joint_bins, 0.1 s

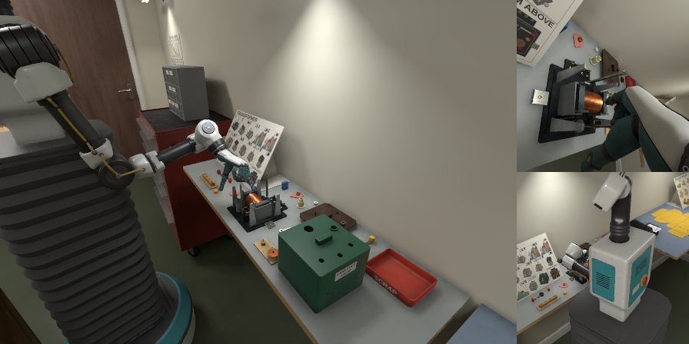R joints 11 1 89 -40 -85 33, 431 -357 907, -28 -30 -91, 73 -69 0, 71, tips 15 -12 123, 15 104 124, 6 44 74, -10 41 66, -21 40 59. Torso joints 455. Base. Camera 14 -970 1333, 58 69 -44, 76 -65 -3

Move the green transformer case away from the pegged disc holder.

128 130 132 132 126 124 142 128 134 128 128 122 128 128 128 128 128 128 128 128 128 128 128 128 128 128
